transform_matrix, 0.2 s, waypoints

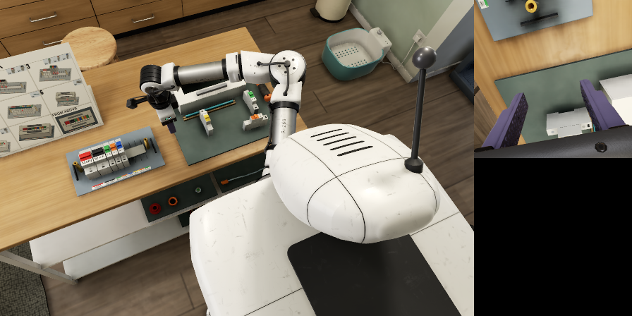R 699 120 125, 0 -10 -99, 100 1 0, 62. Base. Camera 74 230 1118, 38 -24 -89, -40 -91 8
matrix: -0.005 1.000 0.001 0.699 0.995 0.005 -0.102 0.120 -0.102 0.000 -0.995 0.125; gripper: 0.062
base: 0.000 0.000 0.000

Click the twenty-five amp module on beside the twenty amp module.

matrix: -0.003 1.000 0.006 0.701 0.893 0.006 -0.450 0.059 -0.450 0.004 -0.893 0.127
